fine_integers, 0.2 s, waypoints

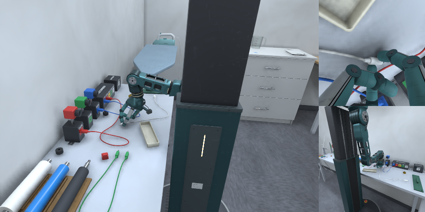R 66 370 11, -28 42 -86, -48 72 51, 26, tips 0 29 106, 17 10 152, -13 8 150. Base. Camera -884 119 596, 89 7 -45, 10 -99 4
6646,37029,1053,8396,-27727,-7545,2633,0,2936,10621,1714,990,15219,-1320,762,15045,0,0,0

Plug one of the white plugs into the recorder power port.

6627,36879,905,8383,-27729,-7444,2252,0,2929,10625,1777,972,15201,-1071,628,14847,-4,3,0
